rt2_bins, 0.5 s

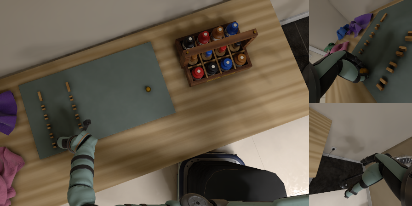R 418 -404 1053, 0 0 -100, 96 -30 0, 81, tips 13 -10 103, 18 89 104, 3 90 105. L 299 690 826, 0 1 -100, 6 -100 -1, 17, tips 13 -24 105, 18 -53 105, 4 -53 105. Base. Camera 315 356 1978, 12 0 -99, 1 -100 0

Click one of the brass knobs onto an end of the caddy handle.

0 128 128 128 128 128 128 0 128 128 128 128 128 128 128 128 128 128 128 149 128 128 128 251 128 128 128 128 128 128 128 130 127 128 128 128
